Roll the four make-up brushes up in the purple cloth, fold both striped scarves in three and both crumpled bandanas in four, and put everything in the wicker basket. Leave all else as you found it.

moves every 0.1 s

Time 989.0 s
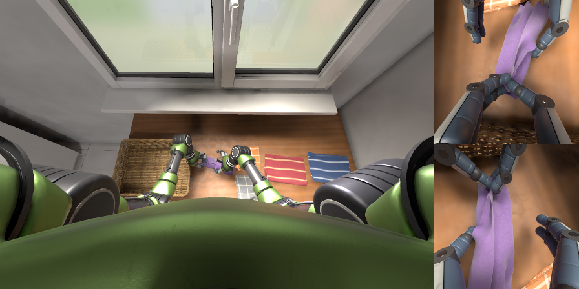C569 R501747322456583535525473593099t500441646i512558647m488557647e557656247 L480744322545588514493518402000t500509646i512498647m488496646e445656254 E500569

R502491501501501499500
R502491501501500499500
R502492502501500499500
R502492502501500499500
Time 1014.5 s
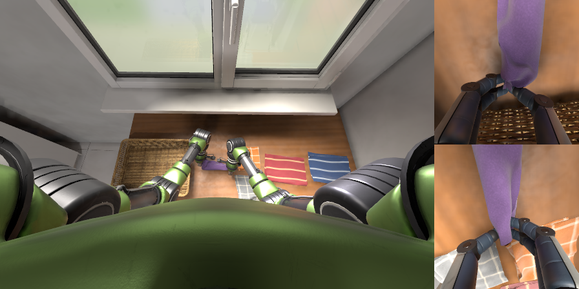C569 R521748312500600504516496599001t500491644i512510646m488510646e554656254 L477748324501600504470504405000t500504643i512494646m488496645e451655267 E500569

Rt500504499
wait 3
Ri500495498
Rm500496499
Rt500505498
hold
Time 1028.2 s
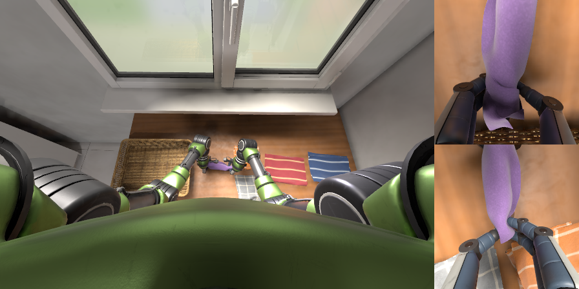C569 R521748312474597504517500599000t500494644i512508646m488507646e555656251 L484752317512599502483504402014t500517644i512485646m488487646e449656263 E500569

hold
hold
hold
hold
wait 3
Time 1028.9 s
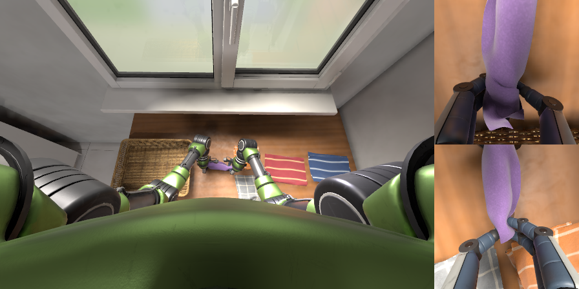C569 R521748312474597504517500599000t500494644i512508646m488507646e555656251 L484752317512599502483504402014t500517644i512485646m488487646e449656263 E500569

hold
hold
hold
hold
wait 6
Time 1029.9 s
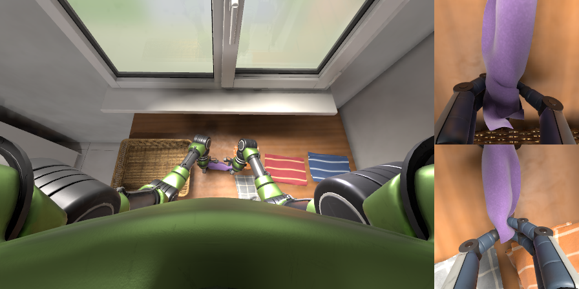C569 R521748312474597504517500599000t500494644i512508646m488507646e555656251 L484752317512599502483504402014t500517644i512485646m488487646e449656263 E500569

hold
hold
hold
hold
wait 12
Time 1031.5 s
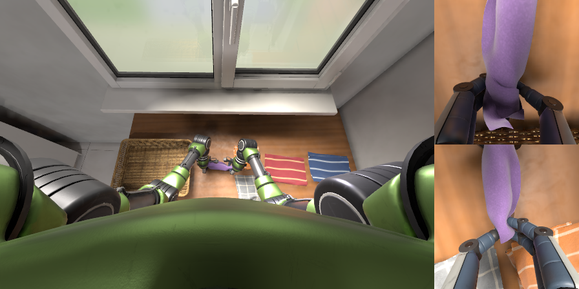C569 R521748312474597504517500599000t500494644i512508646m488507646e555656251 L484752317512599502483504402014t500517644i512485646m488487646e449656263 E500569

hold
hold
hold
hold
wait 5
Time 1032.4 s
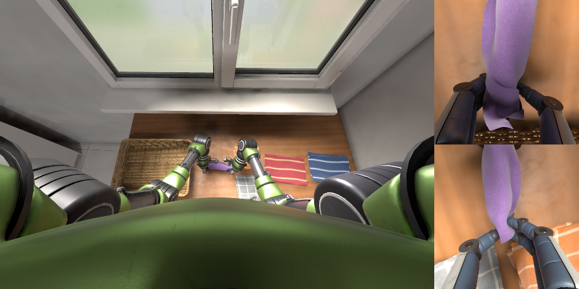C569 R521748312474597504517500599000t500494644i512508646m488507646e555656251 L484752317512599502483504402014t500517644i512485646m488487646e449656263 E500569

hold
hold
hold
hold
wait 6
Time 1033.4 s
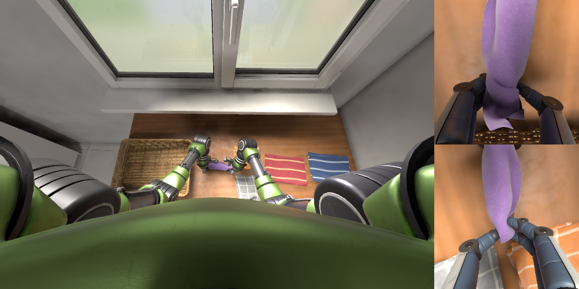C569 R521748312474597504517500599000t500494644i512508646m488507646e555656251 L484752317512599502483504402014t500517644i512485646m488487646e449656263 E500569

hold
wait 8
L500499499
L500497499
R500498499501500500500 L500496499
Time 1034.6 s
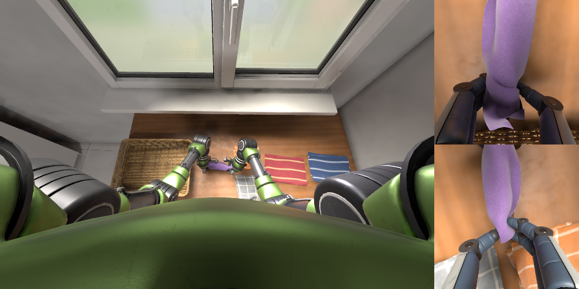C569 R521748312474597504517500599000t500494644i512508646m488507646e555656251 L484752317512599502483504402014t500517644i512485646m488487646e449656263 E500569

R500497499 L500495499501500500500
R500496499 L499494499
R500496499 L499493499501500500500
R500495499501500500500i500493497 L499492499501500500500t500493498
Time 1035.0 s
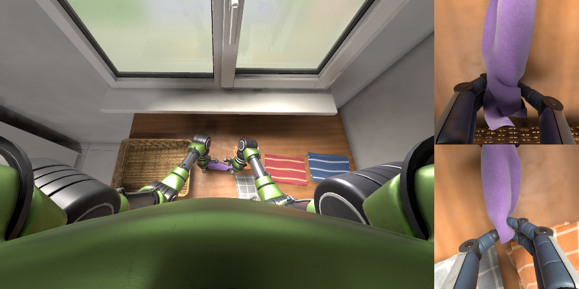C569 R521747312474597505517499599000t500494644i512508647m488507646e556656250 L484750317512599503483505402014t500517644i512486646m488486646e449656262 E500569

R500495499 L499492499501500500500
R500494499 L500492499502500500500
R500494499501501500500 L500493499m500506498
R500494499502501500500 L500493499502500500500
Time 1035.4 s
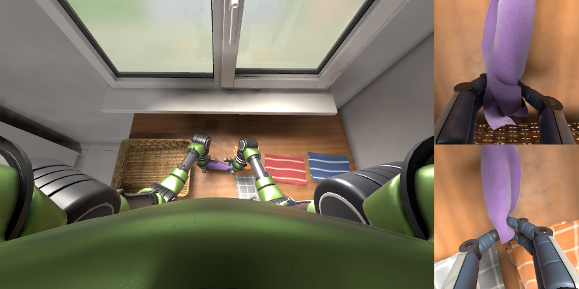C569 R521745312475597506517498599000t500494644i512508646m488507646e556656249 L484748317512599505483507402014t500517644i512486646m488486646e448656260 E500569

R500494499 L499493499502500500500
R500493499502500500500 L499492499
R500493499502500500500 L499492499502499500500
R500493499 L500492499
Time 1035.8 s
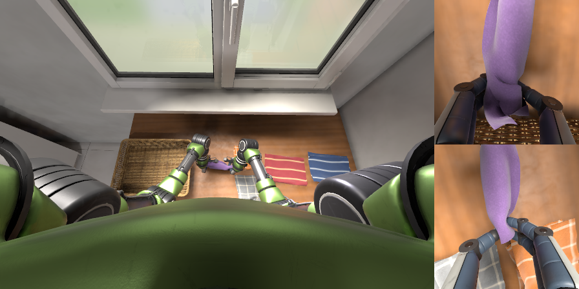C569 R521743312475596508517496598000t500494644i512508646m488507646e556656246 L484745317512599507483509402014t500517644i512486646m488486646e447656258 E500569

R500493499502501500500 L500493499502500500500
R500494500 L500495499
R501495499 L499496499
R501497499501500500500 L500497499501500500500
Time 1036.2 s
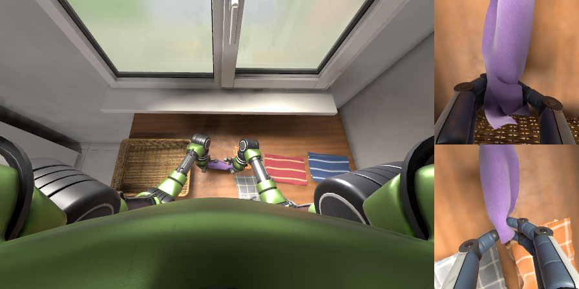C569 R521741312475596510518495598000t500494644i512508646m488507646e557656245 L484744317512599508483510402014t500517644i512486646m488486646e446656256 E500569

L500498499
hold
hold
hold
